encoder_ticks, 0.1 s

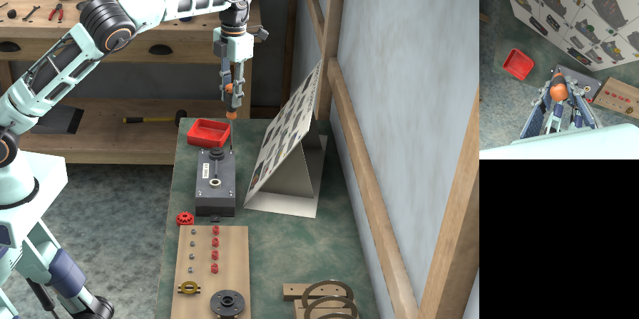R joints -23 44 39 60 -26 84 6, 476 406 246, -1 0 -100, 77 -64 0, 32. Torso joints 366. Base. Camera 799 -1054 1051, -16 81 -56, 98 22 3
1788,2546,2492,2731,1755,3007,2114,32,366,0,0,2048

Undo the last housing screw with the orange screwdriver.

1750,2536,2420,2721,1802,3004,2414,0,366,0,0,2048
